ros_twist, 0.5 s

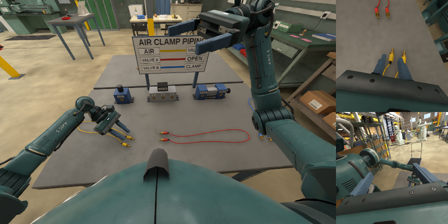R 395 -65 1296, -37 92 -11, 93 38 3, 110. L 407 185 893, -26 -62 -74, -92 39 -1, 33. Base. Head -4 48. Camera 108 -6 1372, 67 -5 -74, -7 -100 0

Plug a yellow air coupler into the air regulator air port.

right_twist: {linear: {x: 0.000, y: 0.000, z: 0.000}, angular: {x: 0.00, y: 0.00, z: 0.00}}
right_gripper: {position: 0.110}
left_twist: {linear: {x: -0.007, y: -0.019, z: -0.026}, angular: {x: 0.00, y: 0.00, z: 0.00}}
left_gripper: {position: 0.033}
cmd_vel: {linear: {x: 0.000, y: 0.000}, angular: {z: 0.000}}
head: {pan: 0.00, tilt: 0.00}
